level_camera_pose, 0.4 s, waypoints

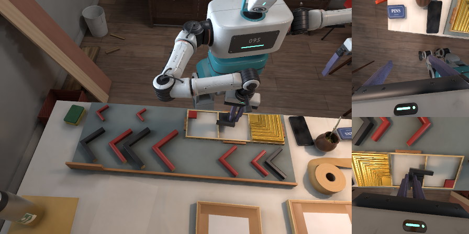R 251 886 542, -1 100 0, -98 -1 19, 14. L 706 764 705, 0 100 0, -99 0 -17, 128. Base. Camera 975, -1 85 53, 100 1 0
R563721385499600500402499519014 L676691426500600500401500483128 B500500500

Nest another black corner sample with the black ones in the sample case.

R568724387500600500400500508010
